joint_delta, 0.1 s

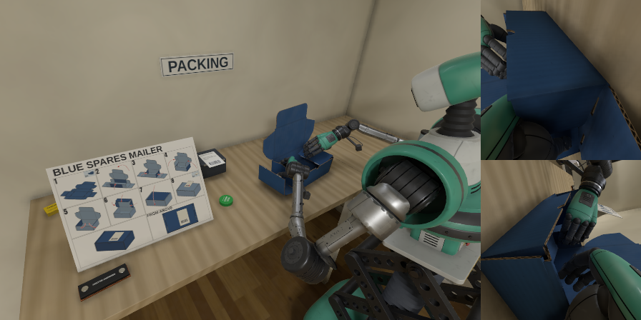R joints 38 47 -32 105 90 -54 -85, 542 -117 860, 57 25 -78, -18 97 18, 62, tips 15 7 125, 20 84 125, 4 84 125, -12 79 122, -28 81 109. L joints 27 39 -37 119 32 -45 -53, 540 83 831, 78 9 -61, -10 99 1, 0, tips 15 -41 124, 18 -54 126, 4 -53 125, -12 -52 121, -28 -51 110. Torso joints 207. Base. Camera -75 791 1456, 67 -52 -52, -60 -80 3

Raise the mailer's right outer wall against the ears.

R503499489498473505513498t500500500i501495500m500501500r500500500l500501500 L494499499497495514497501t503474488i501517494m500505498r500501499l500500499 B500500500
